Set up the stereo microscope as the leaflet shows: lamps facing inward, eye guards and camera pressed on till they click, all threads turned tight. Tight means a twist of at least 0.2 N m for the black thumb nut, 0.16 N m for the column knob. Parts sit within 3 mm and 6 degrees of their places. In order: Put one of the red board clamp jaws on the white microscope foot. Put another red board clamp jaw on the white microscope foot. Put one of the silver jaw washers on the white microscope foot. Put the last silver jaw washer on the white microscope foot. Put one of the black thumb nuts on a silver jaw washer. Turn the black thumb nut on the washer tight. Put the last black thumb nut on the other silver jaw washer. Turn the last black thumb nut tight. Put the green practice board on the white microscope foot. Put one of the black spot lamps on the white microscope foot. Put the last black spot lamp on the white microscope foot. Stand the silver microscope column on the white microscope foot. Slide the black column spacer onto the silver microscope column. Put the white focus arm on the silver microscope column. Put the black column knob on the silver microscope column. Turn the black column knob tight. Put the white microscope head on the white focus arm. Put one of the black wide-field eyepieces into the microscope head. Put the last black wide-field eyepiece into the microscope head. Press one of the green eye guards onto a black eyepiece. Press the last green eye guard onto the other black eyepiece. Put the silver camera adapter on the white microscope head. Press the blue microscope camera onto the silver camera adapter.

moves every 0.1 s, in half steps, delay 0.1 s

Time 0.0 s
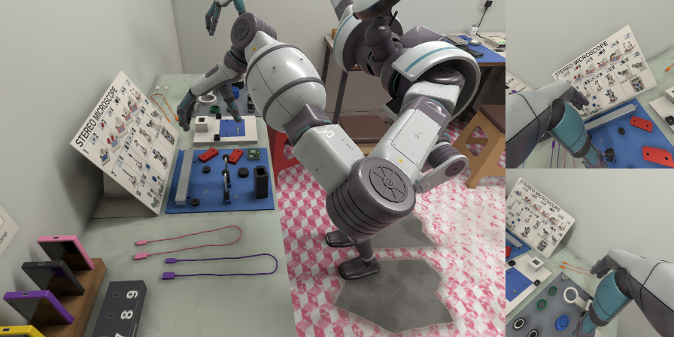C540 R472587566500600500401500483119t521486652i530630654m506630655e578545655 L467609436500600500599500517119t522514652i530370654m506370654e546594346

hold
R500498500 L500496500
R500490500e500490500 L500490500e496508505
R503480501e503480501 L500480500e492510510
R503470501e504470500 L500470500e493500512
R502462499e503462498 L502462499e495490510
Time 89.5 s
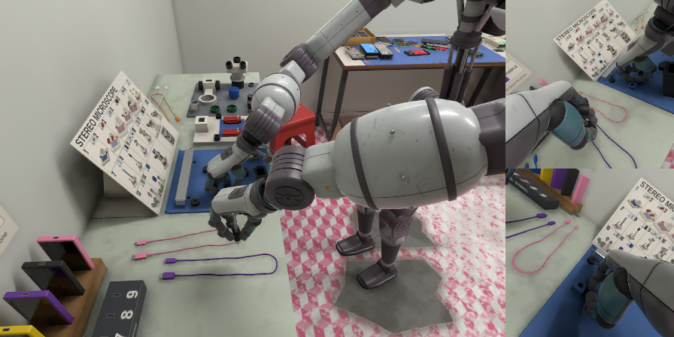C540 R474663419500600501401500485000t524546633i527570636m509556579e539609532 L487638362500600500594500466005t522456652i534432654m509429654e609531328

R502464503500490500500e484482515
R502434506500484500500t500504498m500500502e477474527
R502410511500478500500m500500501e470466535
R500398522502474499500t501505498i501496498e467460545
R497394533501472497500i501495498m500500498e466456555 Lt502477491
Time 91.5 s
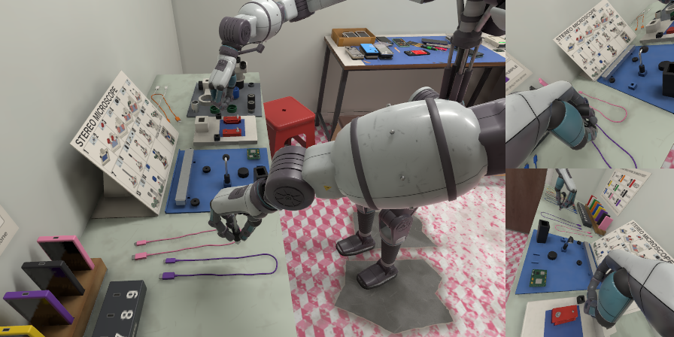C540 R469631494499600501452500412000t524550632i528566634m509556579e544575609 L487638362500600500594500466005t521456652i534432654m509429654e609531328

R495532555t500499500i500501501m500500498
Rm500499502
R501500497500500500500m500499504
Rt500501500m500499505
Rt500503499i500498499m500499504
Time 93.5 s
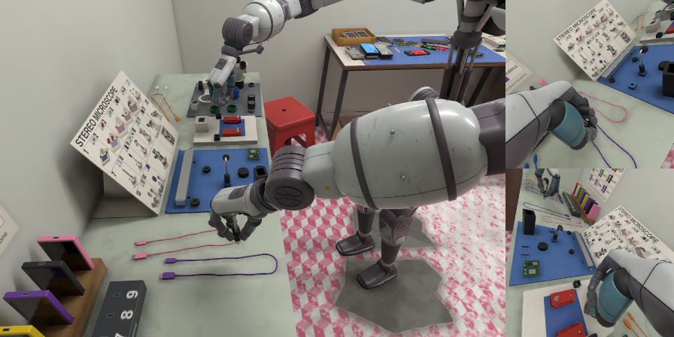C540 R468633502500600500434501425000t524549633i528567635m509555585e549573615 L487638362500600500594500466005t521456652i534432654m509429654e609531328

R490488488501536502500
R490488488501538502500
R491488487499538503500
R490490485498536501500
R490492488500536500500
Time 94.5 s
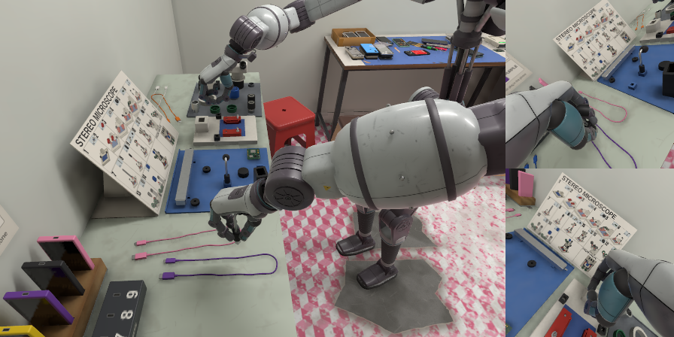C540 R462628494500600500401500487000t524549633i528567635m509555585e543586600 L487638362500600500594500466005t521456652i533432654m509429654e609531328

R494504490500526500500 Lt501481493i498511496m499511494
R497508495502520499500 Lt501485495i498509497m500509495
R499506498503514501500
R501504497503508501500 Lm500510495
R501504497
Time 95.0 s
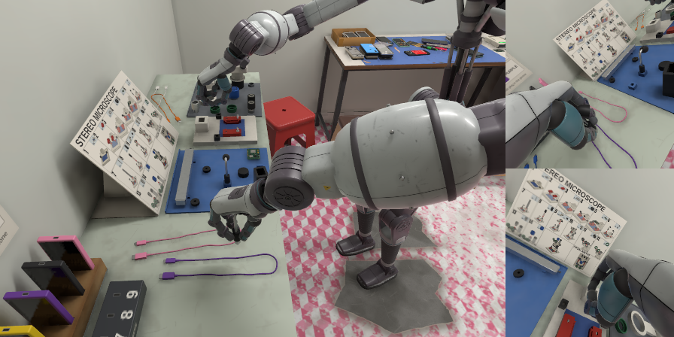C540 R461629493500600500400500503000t524549633i528567635m509555585e542589594 L487638362500600500594500466006t521457652i534432654m509429654e609531328

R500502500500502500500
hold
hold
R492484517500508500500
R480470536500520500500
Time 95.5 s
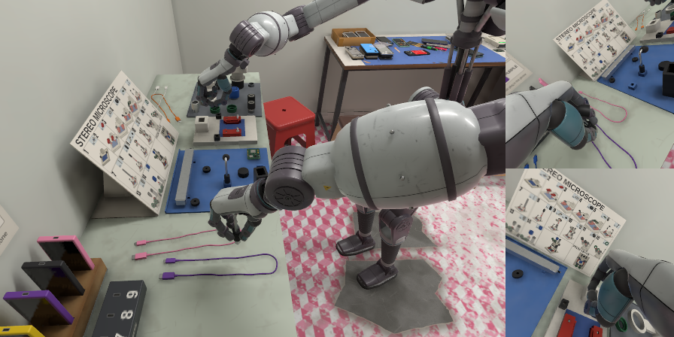C540 R461629493500600500400500505000t524549633i528567635m509555585e542590593 L487638362500600500594500466006t521457652i534432654m509429654e609531328

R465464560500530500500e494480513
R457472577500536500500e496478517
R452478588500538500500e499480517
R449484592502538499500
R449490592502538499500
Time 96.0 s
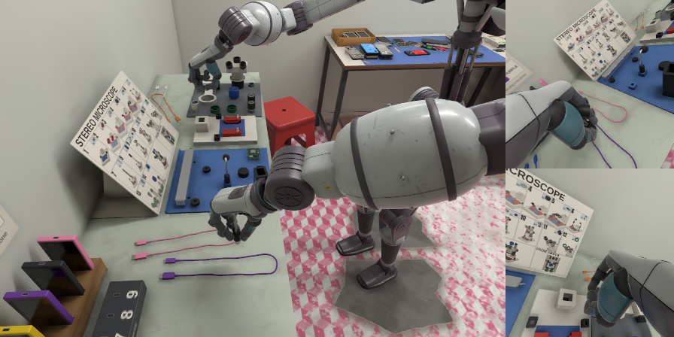C540 R449621514500600499407500537000t524549633i528567635m509555585e541585598 L487638362500600500594500466006t521457652i534432654m509429654e609531328

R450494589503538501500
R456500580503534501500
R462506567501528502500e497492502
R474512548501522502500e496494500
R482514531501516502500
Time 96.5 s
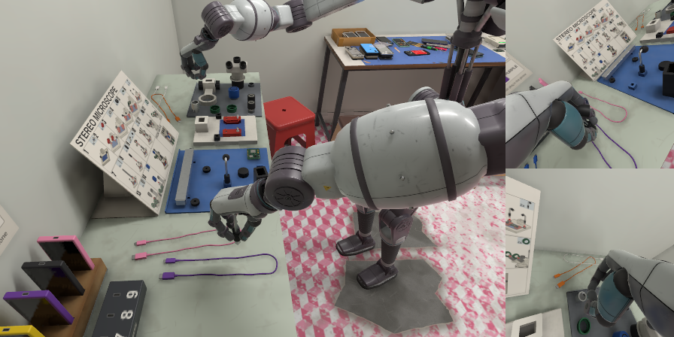C540 R439621534500600499422500562000t524549633i528567635m509555585e541583599 L487638362500600500594500466006t521457652i534432654m509429654e609531328

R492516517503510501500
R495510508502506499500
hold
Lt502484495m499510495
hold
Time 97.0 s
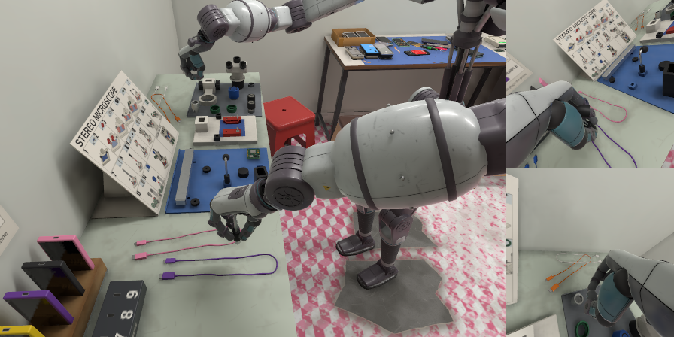C540 R437624536500600500425500566000t524549633i528567635m509555585e540584598 L487638361500600500594500466006t521457652i534432654m509429654e609531328

hold
R506498487500490500500
R513496473500480500500
R521500455500472500500
R527508445500466500500
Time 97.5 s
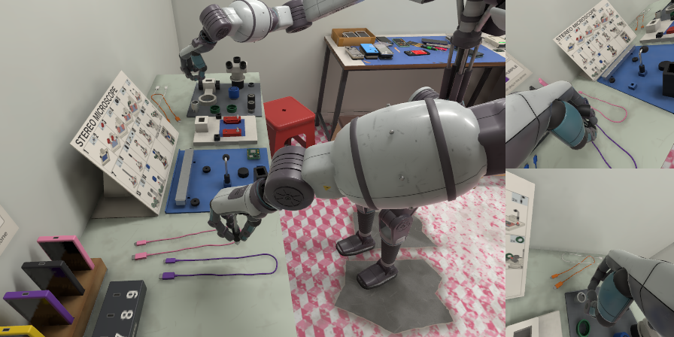C540 R440623531500600500417500556000t524549633i528567635m509555585e541584599 L487638362500600500594500466006t521457652i534432654m509429654e609531328

R528516440498462501500
R526520441498462501500
R526522443498464501500e507502507
R526524443499464498500
R526522443499462498500
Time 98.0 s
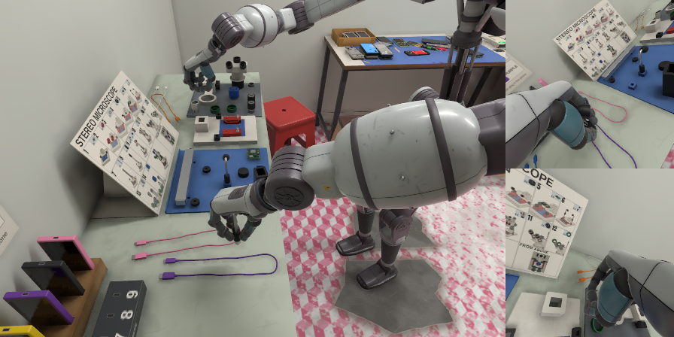C540 R447629515500600501403500526000t524549633i528567635m509555585e543585600 L487638362500600500594500466006t521457652i534432654m509429654e609531328

R527524442497462499500
R527526442498462501500
R526526443498462501500
R526526443497462499500
R526526443497462499500e498502497
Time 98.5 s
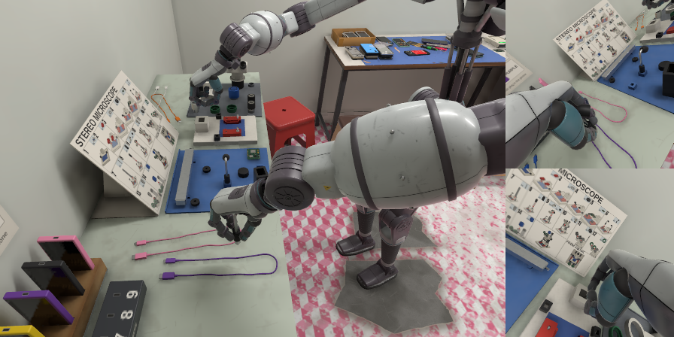C540 R453635501500600501400500494000t524549633i528567635m509555585e544587599 L487638362500600500594500466006t521457652i534432654m509429654e609531328

R526526443497464499500e497502495
R527528445498464501500e496504490
R526528443498462501500
R524528444499462498500 Lt503484495
R525528446499462498500
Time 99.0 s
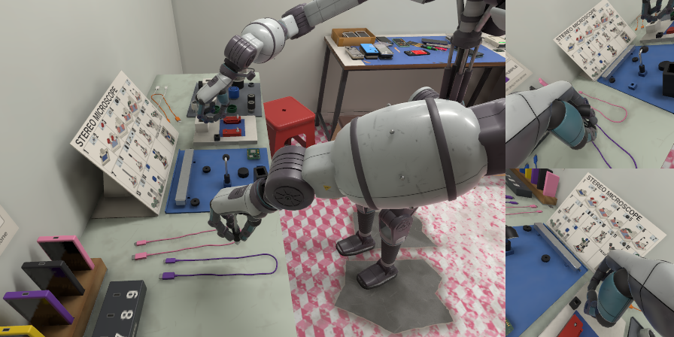C540 R460642486499600501408500461000t524549633i528567635m509555585e543589596 L487638362500600500594500466006t521457652i534432654m509429654e609531328

R524530444497462499500
R524532444497464499500
R525532446497464499500 Lt503483495i497510496
R525532446498462501500
R524534449500464500500 Lt503482494m500511495
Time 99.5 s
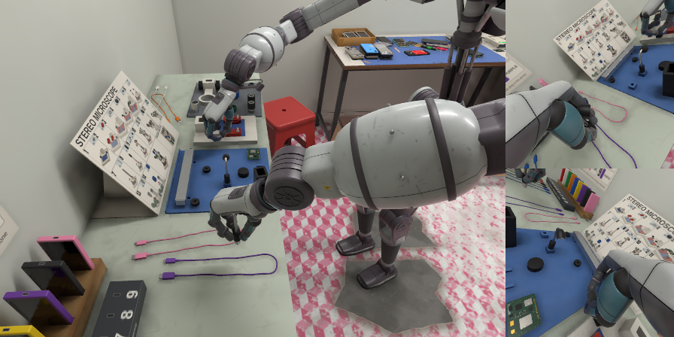C540 R467650471500600501427500432000t524549633i528567635m509555585e541591591 L487638362500600500594500466006t521457653i533432654m509429654e609531328

R519530455499468498500
R515528464499472498500 Lt503481493i498511495
R513524475497478499500 Lm499511494
R509520485498486501500 Lt503480493m499512494
R504512491500492500500 Li497511495
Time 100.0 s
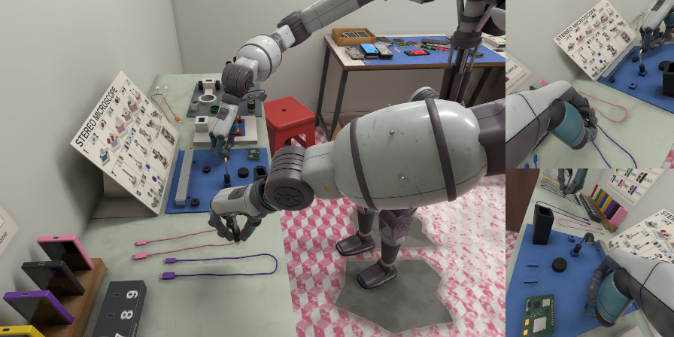C540 R471658462500600500447500415000t524549633i528567635m509555585e538592584 L487638361500600500594500466006t521457652i534432654m509429654e609531328

R501510494500494500500 Lt504479493
R501514497 Li497512495
R500522500e501500497 Lt504478492m499513493
R500524500
R498518501 Lt503477491i497513495
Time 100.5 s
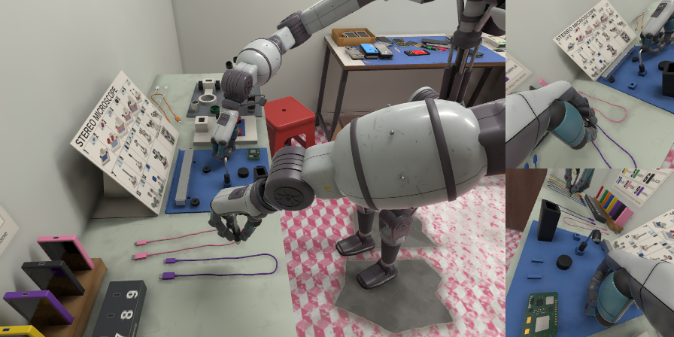C540 R471662460499600500450500414000t524549633i528567635m509555585e538593582 L487638362500600500594500466006t522456652i534432654m509429654e609532328

R503514501
hold
hold
hold
hold
Rt501499500i500501500m500500502
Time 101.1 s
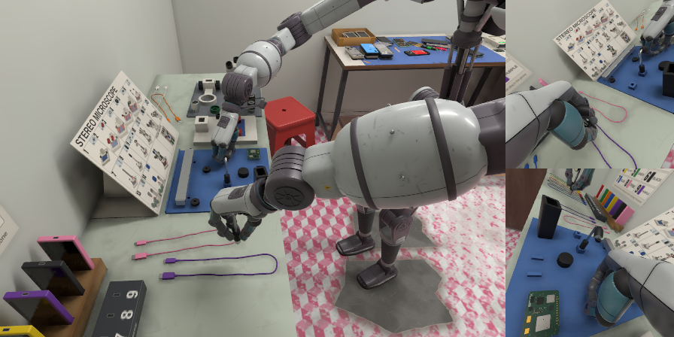C540 R471664460499600500450500414000t524549633i528567635m509555585e538594582 L487638362500600500594500466005t522456652i534432654m510429654e609531328

Rt500494500i499507500m500499504
Rt500490501i499510500m500500506
Rt500491500m500500506
Rt500495500
hold
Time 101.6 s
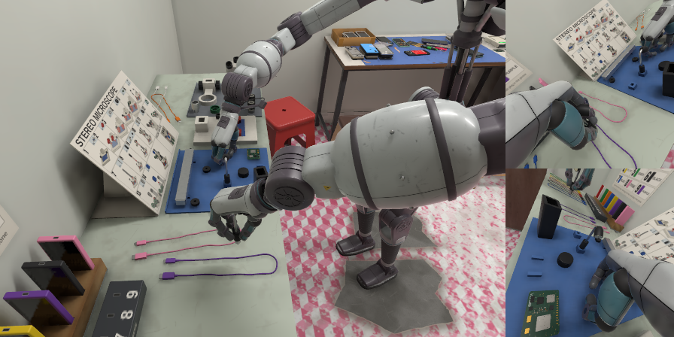C540 R471664461499600500450500414005t524540633i527576635m509554592e538594582 L487638362500600500594500466005t522456652i534432654m510429654e609531328

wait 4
R498490501
R497478502
R490472506
R485476510
R487486509
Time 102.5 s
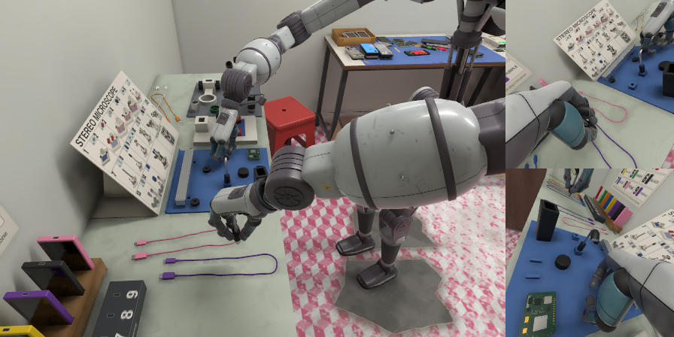C540 R471661461499600500450500414006t524539633i527577635m509554593e537592583 L487638362500600500594500466005t522456652i534432654m510429654e609531328

hold
hold
hold
R493486497500510500500
R486472497500520500500
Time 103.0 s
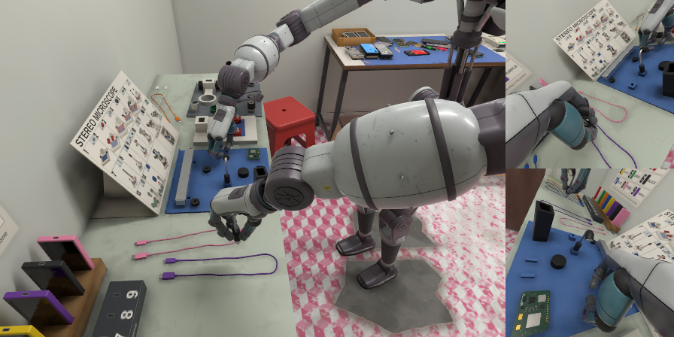C540 R469659462499600500449500414006t524539633i527577635m509554593e537591583 L487638362500600500594500466005t522456652i534432654m510429654e609531328

R476460492500528500500
R469456489500534500500
R464452485500538500500
R461454484501540502500
R460452483501538502500
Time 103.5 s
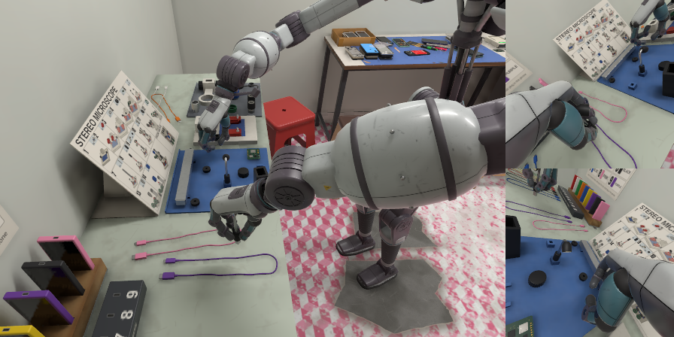C540 R461648460500600500426500433006t524539633i527577635m509554593e535592577 L487638362500600500594500466005t522456652i534432654m510429654e609531328

R460454483501538502500
R458454482501538502500e478494455
R459456484501538502500
R456456483501538502500 Lt504477492m498514493
R458458482503538501500
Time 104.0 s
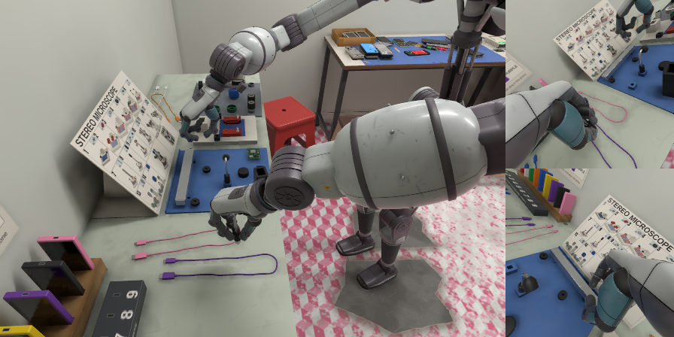C540 R452637456500600500409500459006t524539633i527577635m509554593e531592568 L487638362500600500594500466005t522456652i534432654m510429654e609531328

R458456482503540501500
R458456482501540502500
R458458482501538502500
R456458483503538501500e474474433
R455458481503538501500
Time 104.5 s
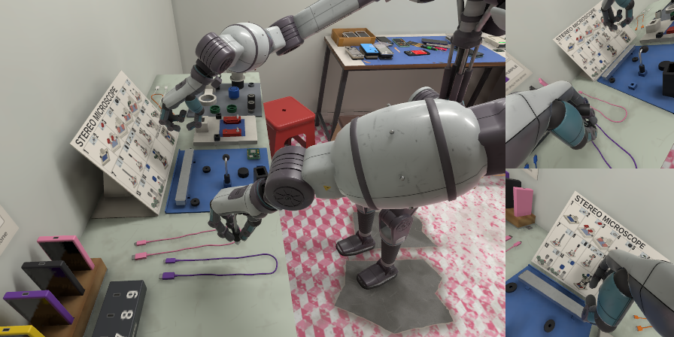C540 R439625451500600500400500496006t524539633i527577635m509554593e524588549 L487638362500600500594500466005t522456652i533432654m508429654e609531328

R455458481501538502500
R455460481501538502500
R455460481503538501500
R454460480503538501500
R454462480501538502500
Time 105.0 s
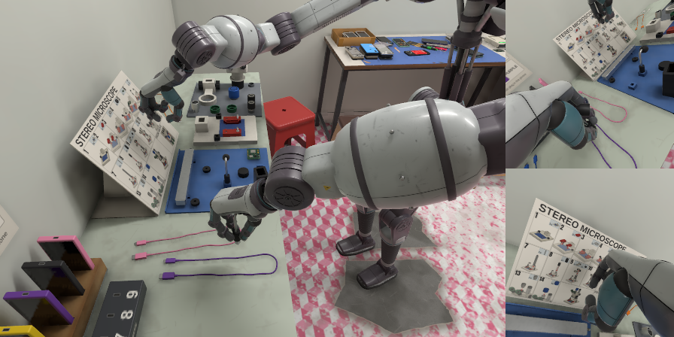C540 R427614446501600500405501531006t524539633i527577635m509554593e519579528 L487638362500600500594500466005t522456652i533432654m508429654e609531328

R456468483501534502500
R463476486501528502500
R472488489501522502500
R481496493501516502500
R488500496501510502500
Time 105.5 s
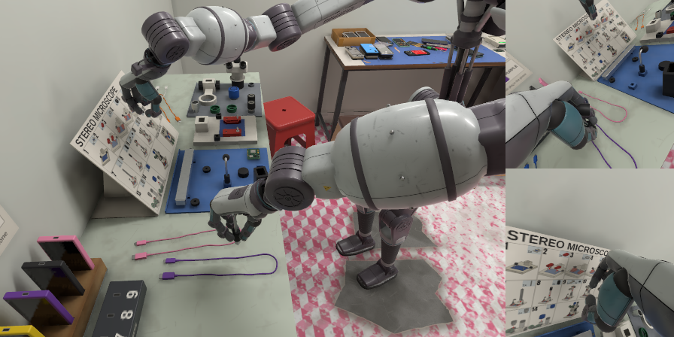C540 R418608442501600499416501555006t524539633i527577635m509554593e517570512 L487638361500600500594500466005t522456652i533432654m508429654e609531328

R493500497501506502500
hold
hold
hold
R521506515502490499500e497518540
